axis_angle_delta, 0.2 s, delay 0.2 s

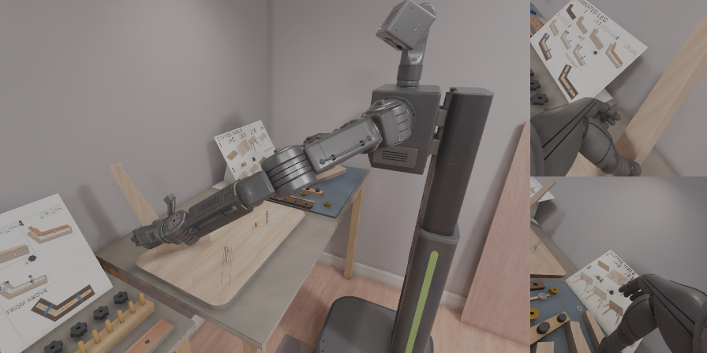R 419 -280 189, 50 15 -86, 82 25 52, 81, tips 13 -10 103, 18 89 104, 3 90 105, -11 90 102, -24 88 86. L 638 494 149, 68 -65 -34, -60 -76 26, 66, tips 12 0 104, 17 -79 105, 3 -79 106, -11 -79 102, -23 -80 90. Base. Camera 2 955 605, 44 -81 -39, -88 -48 -1

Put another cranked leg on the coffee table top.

right position: 0.0 0.0 0.0; index: 0.0 0.0 0.0; middle: 0.0 0.0 0.0; ring: 0.0 0.0 0.0
left position: -7.2 -5.8 1.1; rotation: -0.70 0.24 -0.67 25.6; gripper: 6.6; thumb: 0.0 0.0 0.0; index: 0.0 0.0 0.0; middle: 0.0 -0.1 0.0; ring: 0.0 0.0 0.0; little: 0.0 0.0 0.0
